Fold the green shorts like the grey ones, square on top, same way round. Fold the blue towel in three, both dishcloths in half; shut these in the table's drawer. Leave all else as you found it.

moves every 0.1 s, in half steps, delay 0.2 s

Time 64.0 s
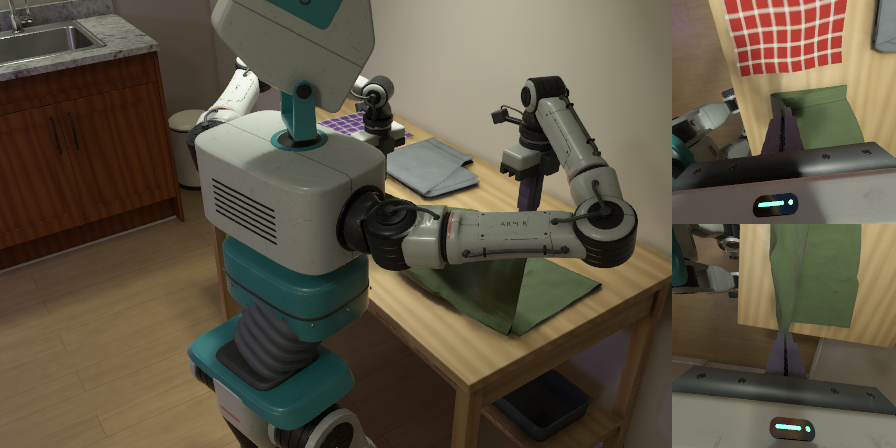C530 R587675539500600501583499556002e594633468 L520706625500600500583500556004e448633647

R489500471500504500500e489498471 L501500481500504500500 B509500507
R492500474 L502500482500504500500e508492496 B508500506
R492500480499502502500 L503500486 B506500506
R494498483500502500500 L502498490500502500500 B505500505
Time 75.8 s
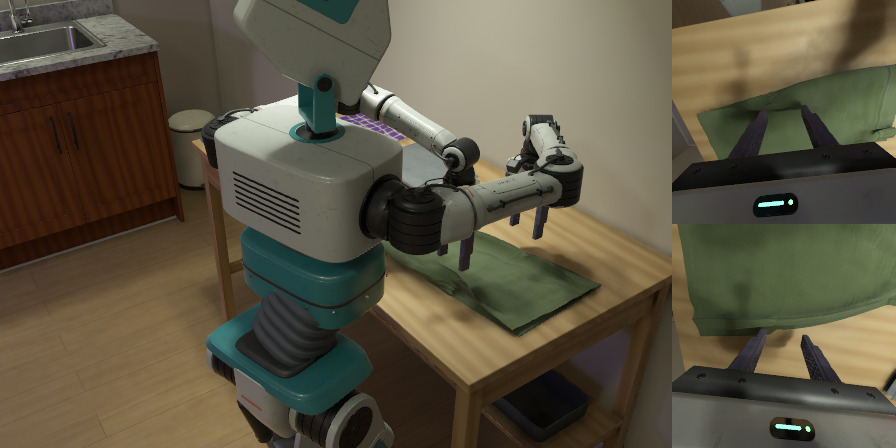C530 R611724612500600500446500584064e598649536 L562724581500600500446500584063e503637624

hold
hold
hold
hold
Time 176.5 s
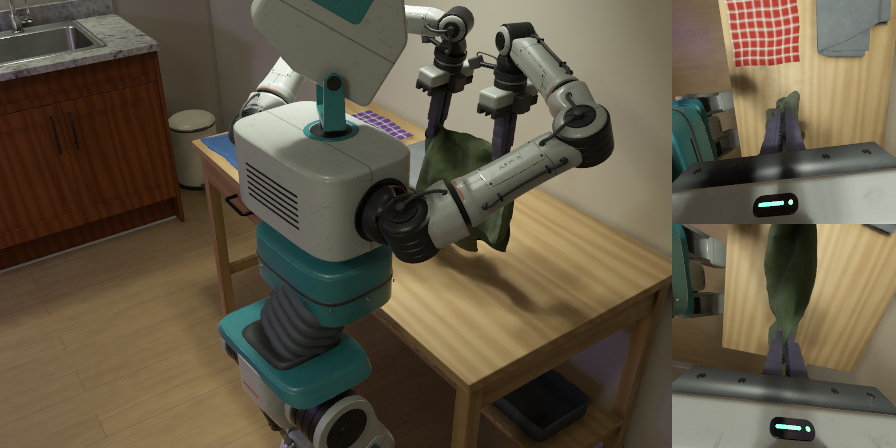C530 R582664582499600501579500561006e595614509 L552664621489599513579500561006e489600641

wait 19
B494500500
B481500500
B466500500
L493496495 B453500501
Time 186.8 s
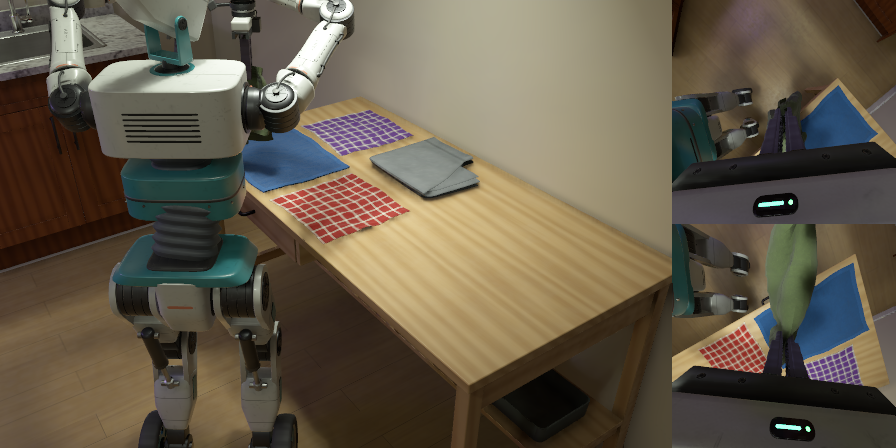C530 R436664724498600500509500600006e499614685 L387664729483598501509500600006e330600696

B506499416
B506500417
B506500418
B506500420
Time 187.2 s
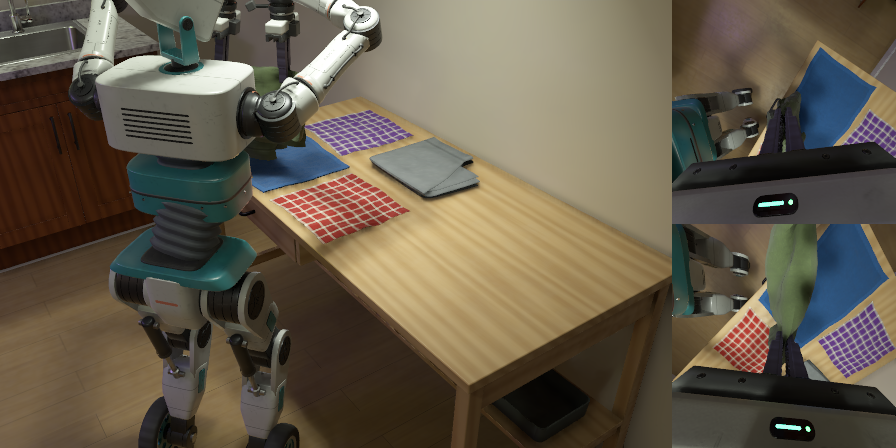C530 R463664715498600501533500594006e514614661 L416664732483598506533500594006e353600714

B505499422
B505499425
B505500428
B505500432
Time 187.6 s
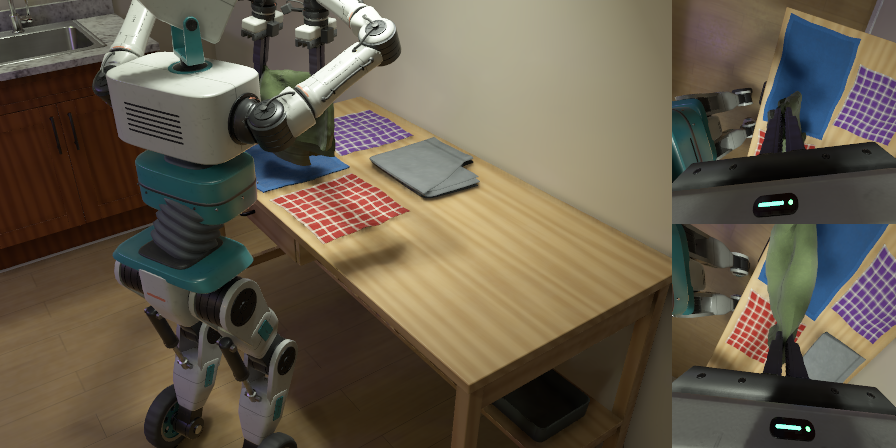C530 R485664700498600501555500583006e522614635 L444664727485598509555500583006e379600726

B505500437
B504500442
R499498502 B504500447
B503499452
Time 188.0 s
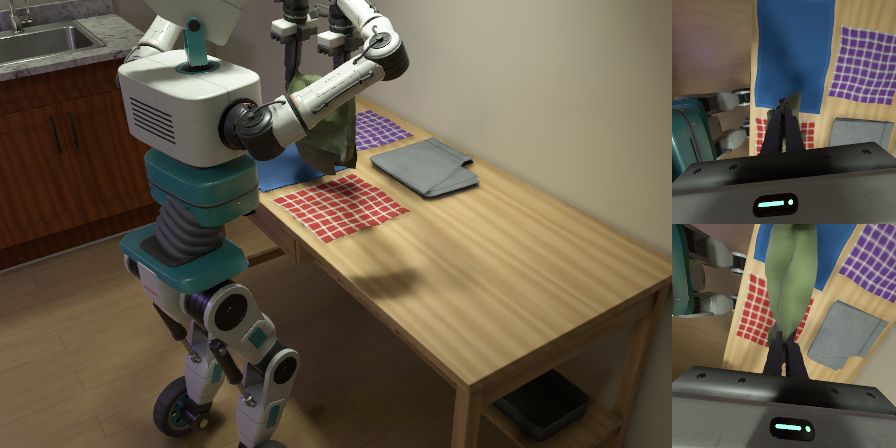C530 R501664683499600502572500570006e523614612 L466664718488598512571500570006e402600730

B503500459
B503500466
B502500472
R499500502 B501500479
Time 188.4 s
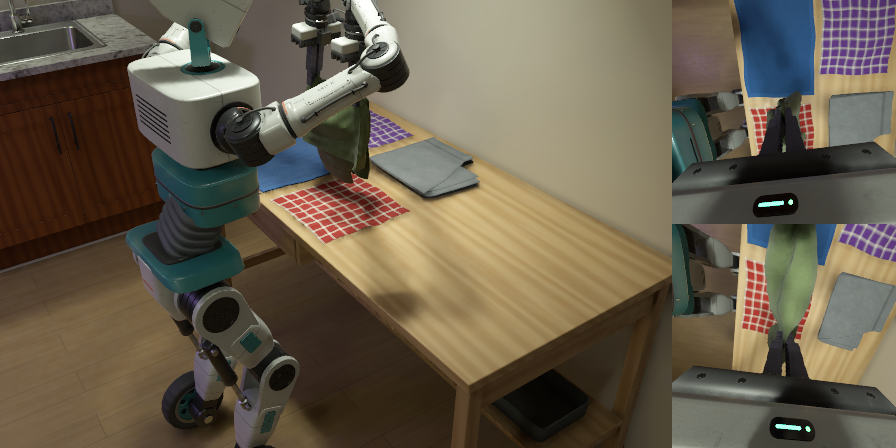C530 R510664669499600502581500559006e521614596 L481664709489598514581500559006e419600731

L497498501 B501500486
R497500501
B506500499
B519500500
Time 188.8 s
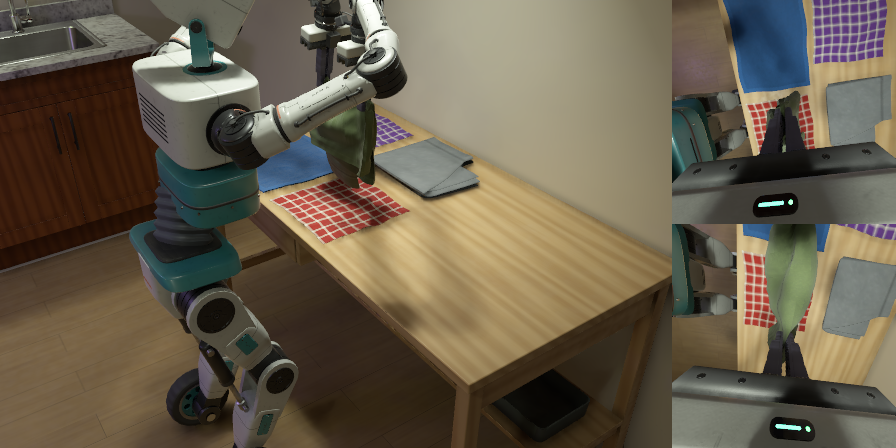C530 R513664663499600502585500553006e519614589 L486664704491598515585500553006e426600730

B531500500
B534500500
B526500500
hold
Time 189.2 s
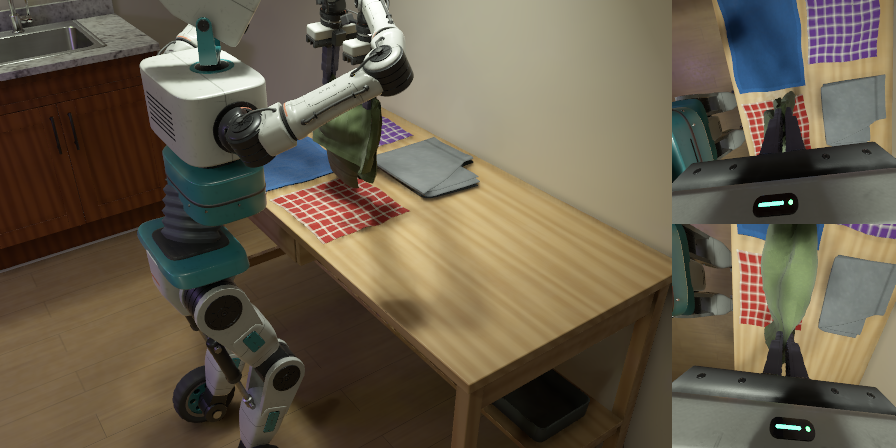C530 R520664667499600502585500553006e529614594 L494664709491598515585500553006e436600736

hold
hold
hold
hold
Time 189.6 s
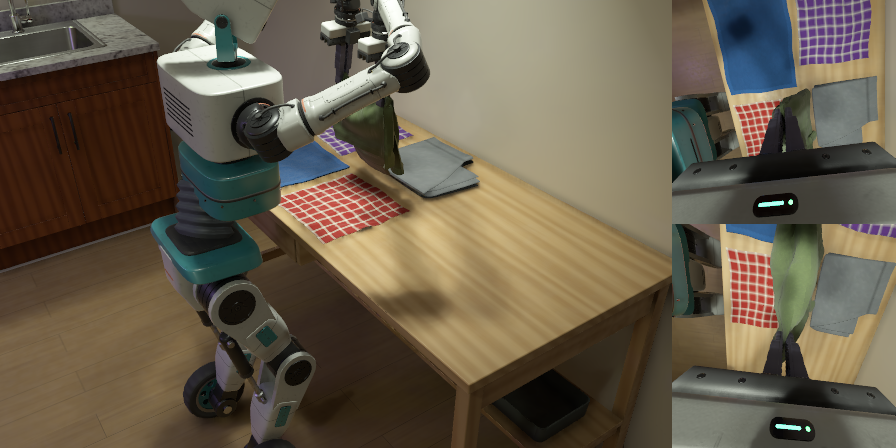C530 R525664670499600502585500553006e531614596 L498664712491598515585500553006e438600738

hold
hold
hold
hold
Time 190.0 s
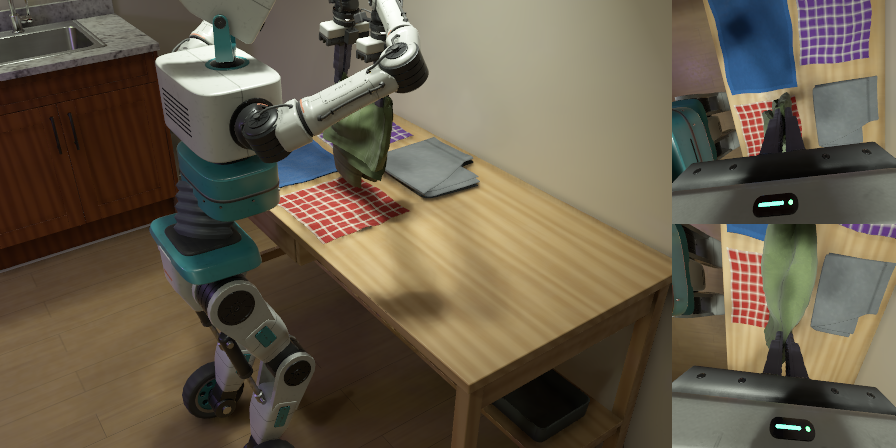C530 R524664670499600502585500553006e531614596 L498664712491598515585500553006e438600737

hold
hold
hold
hold
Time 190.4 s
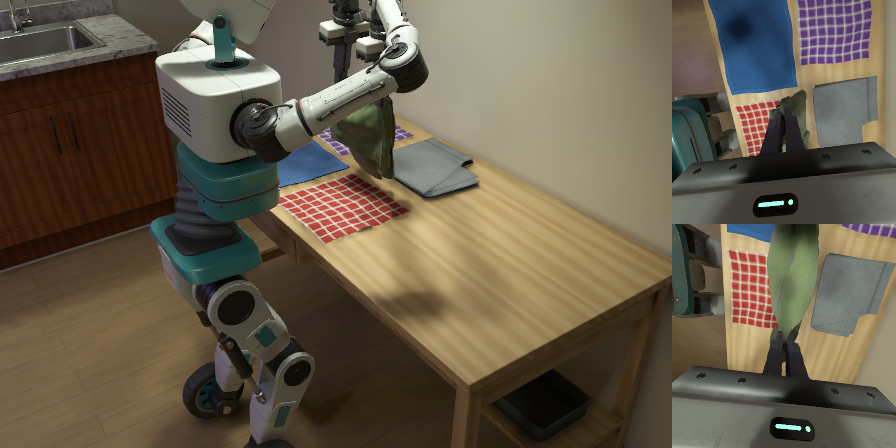C530 R524664670499600502585500553006e531614596 L498664712491598515585500553006e438600737

hold
hold
hold
hold
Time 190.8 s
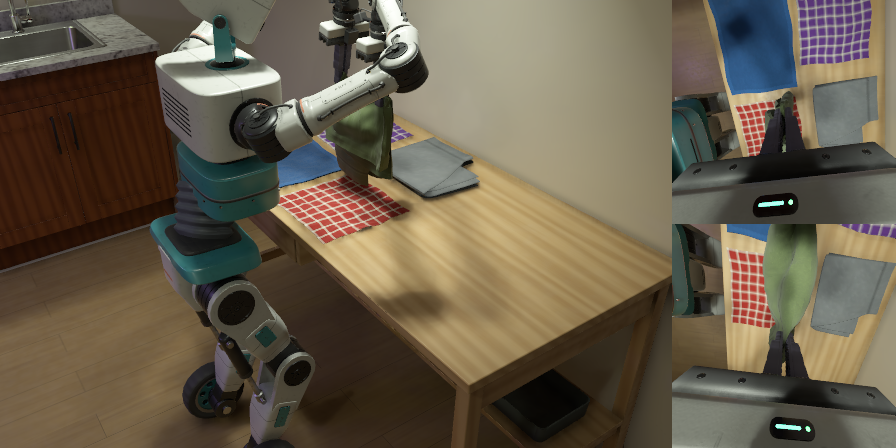C530 R524664670499600502585500553006e531614596 L498664712491598515585500553006e438600737

hold
hold
hold
hold
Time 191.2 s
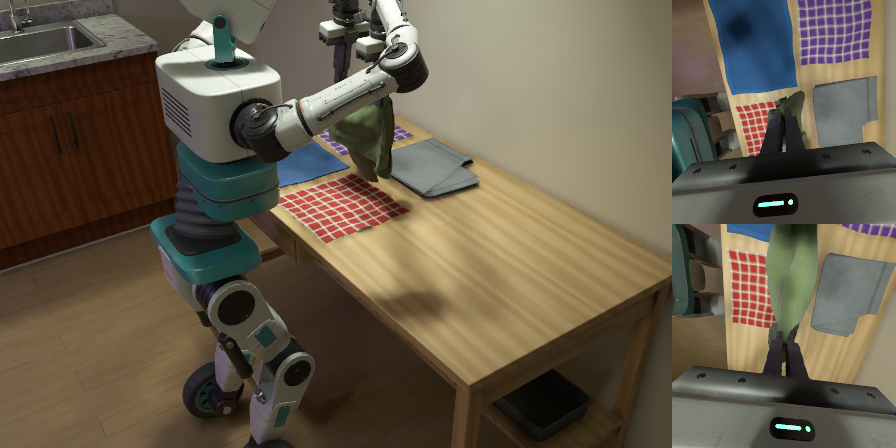C530 R524664670499600502585500553006e531614596 L498664712491598515585500553006e438600737

hold
hold
hold
hold
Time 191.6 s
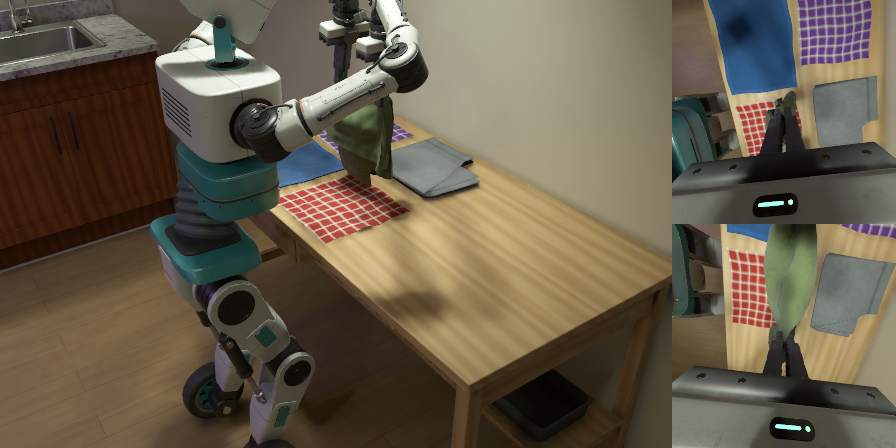C530 R524664670499600502585500553006e531614596 L498664712491598515585500553006e438600737

hold
hold
hold
hold
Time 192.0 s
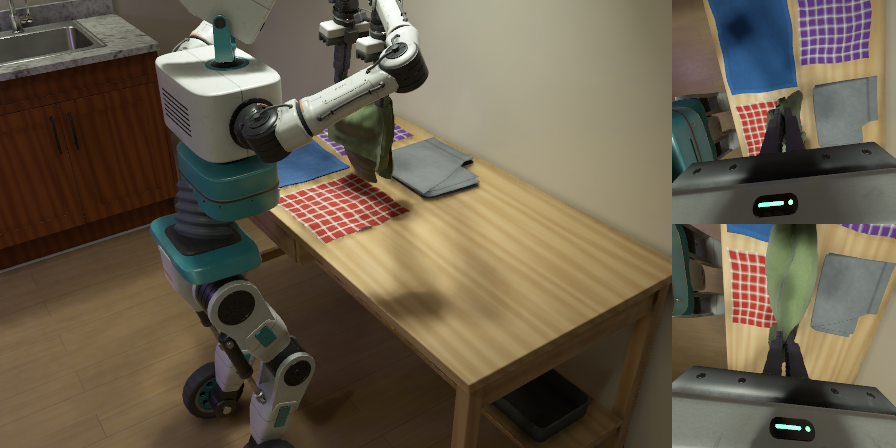C530 R524664670499600502585500553006e531614596 L498664712491598515585500553006e438600737

hold
hold
hold
hold
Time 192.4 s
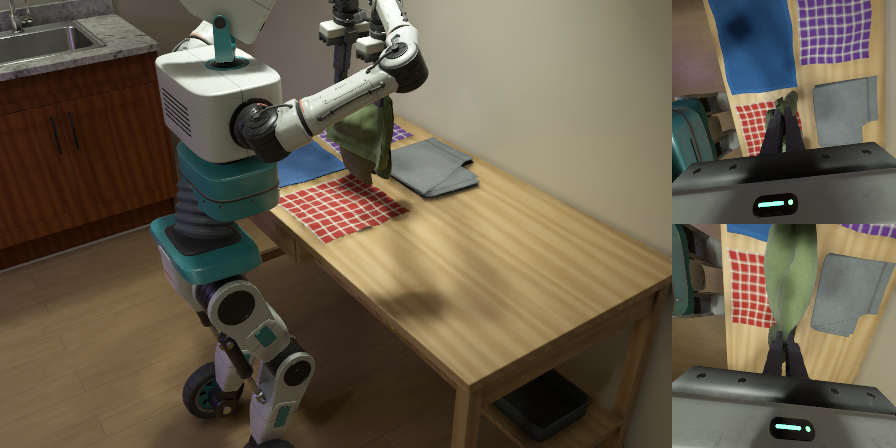C530 R524664670499600502585500553006e531614596 L498664712491598515585500553006e438600737

hold
hold
hold
hold
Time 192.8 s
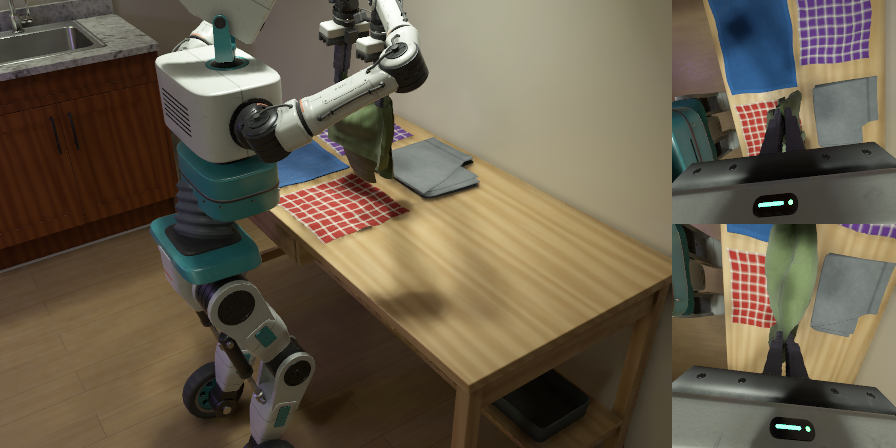C530 R524664670499600502585500553006e531614596 L498664712491598515585500553006e438600737

hold
hold
hold
hold
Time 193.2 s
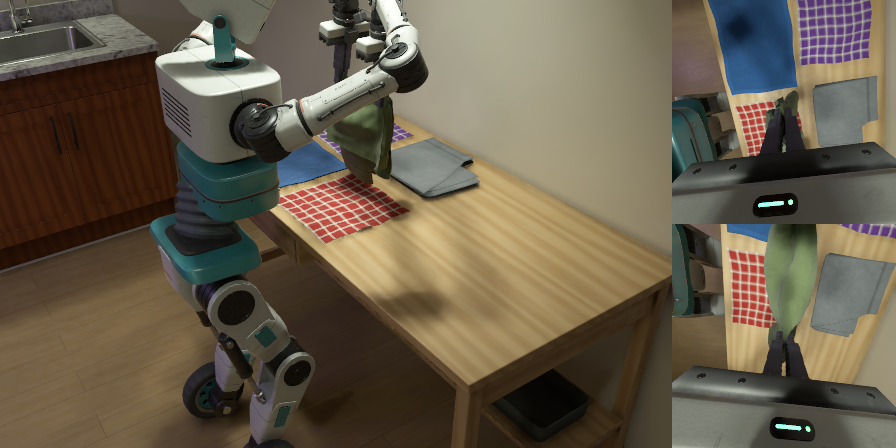C530 R524664670499600502585500553006e531614596 L498664712491598515585500553006e438600737

hold
hold
hold
hold
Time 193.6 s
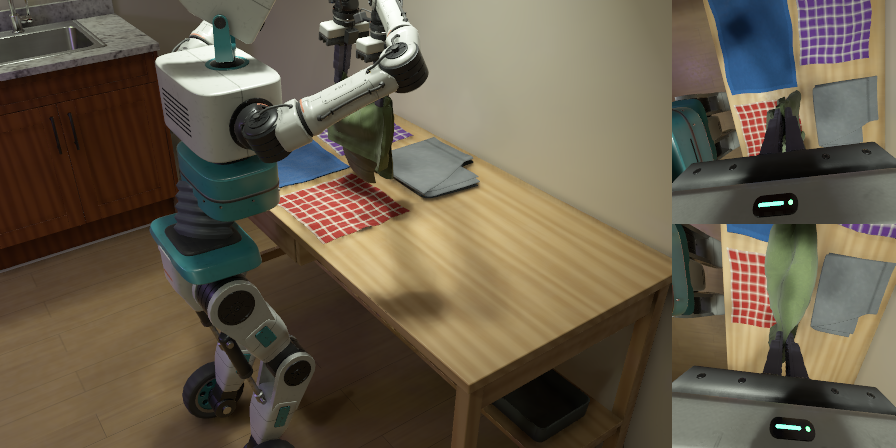C530 R524664670499600502585500553006e531614596 L498664712491598515585500553006e438600737

hold
hold
R519500513504500495500 L519500513504500495500
R537500526507500488500 L535500526507500488500
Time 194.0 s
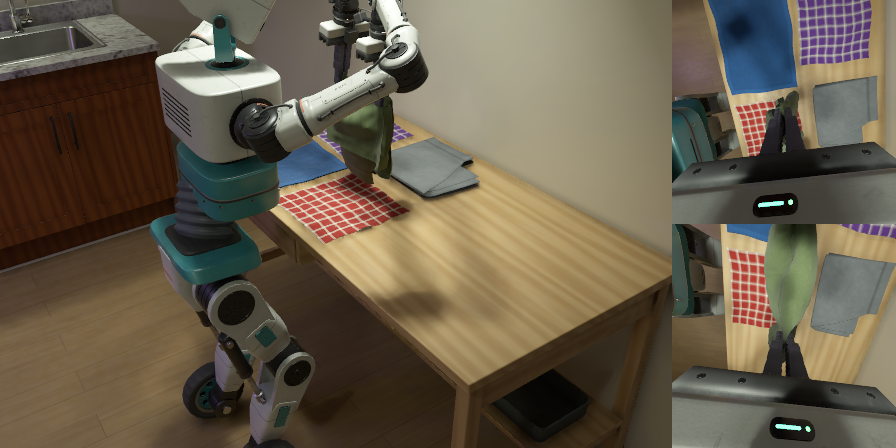C530 R524664670499600502585500553006e531614596 L498664712491598515585500553006e438600737

R546500532507500486500 L544500531509500486500
R546500532509500486500 L544500531509500486500
R544500531509500486500 L545500529509498486500
R544500531509500486500 L543500528507498486500
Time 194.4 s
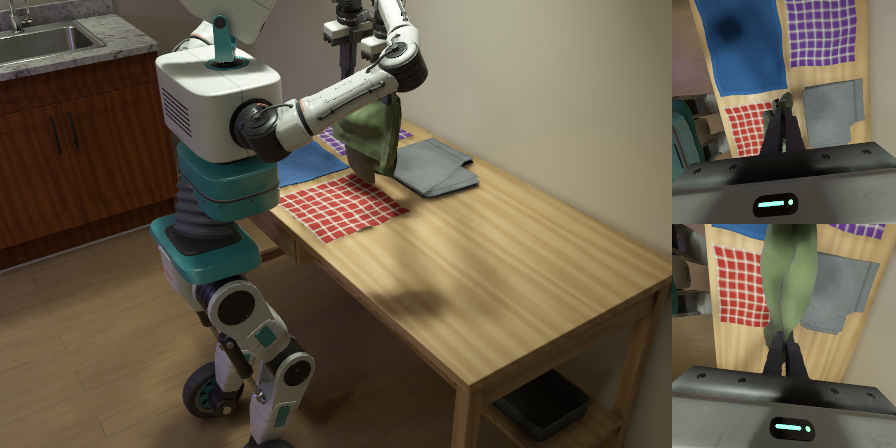C530 R532664675507600506584491553006e531614598 L505664717498598520584491553006e439601737

R544498531509500486500e497496508 L542500530507500486500
R545498529507498486500e497496508 L543500533509500486500
R544498531508498484500e498500506 L542500530509500486500
R544500531510500484500e499502508 L543498528509500486500
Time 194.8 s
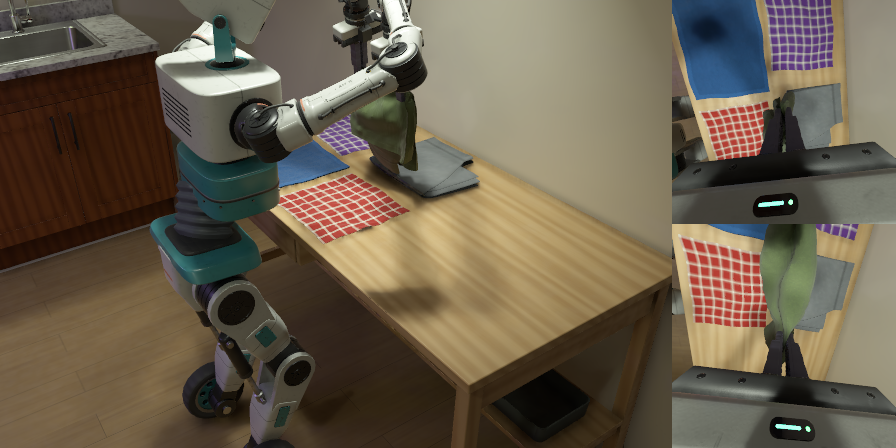C530 R540664681515598512583481552006e531615600 L514664723507597525583481553006e440602737

R544498531509500486500 L542498530510500484500
R544498531509500486500 L542498530510498484500
R544498531509500486500 L542500530507498486500
R542498530509500486500 L543500528507500486500
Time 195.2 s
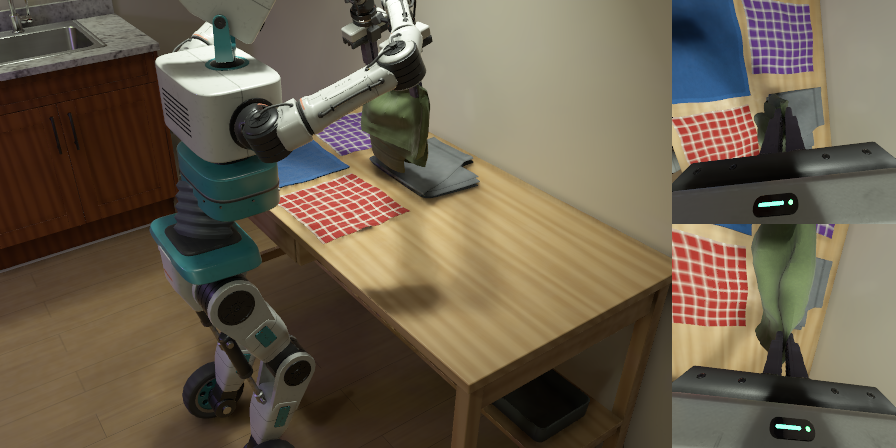C530 R550664688525595518580469552006e530615602 L523664730516594531580469551006e442603736

R541500528509500486500 L541500528509500486500e506500494
R538502524510500484500 L538502524509500486500
R537502522510500484500 L539500523509500486500
R536504524509500486500 L536502524509500486500
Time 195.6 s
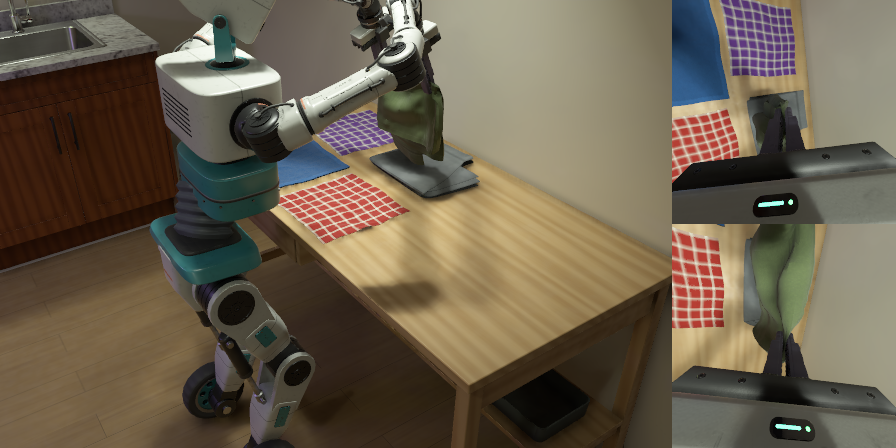C530 R560664695535590525576457549006e531617605 L533665737526589538575457549006e444604735

R538504524509500486500e501504504 L536504524509500486500
R538502524509500486500e500502506 L536504524509500486500
R536500524509500486500 L538502524509500486500
R536504524509500486500 L538502524507500486500
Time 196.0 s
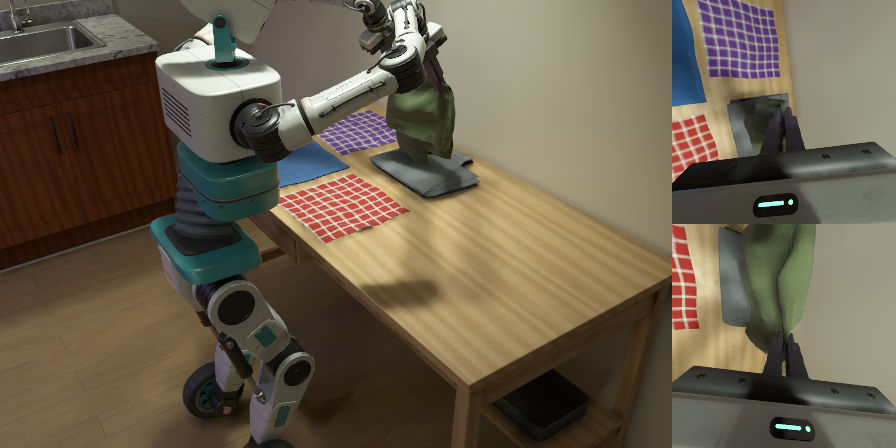C530 R567666700543585530572448546006e531618606 L540665741533584543571448547006e446605735

R536504524507500486500 L537504522507502486500
R536502524507500486500 L537502522509502486500
R536500524509500486500 L536500524509500486500
R535502521509500486500 L535502521509500486500
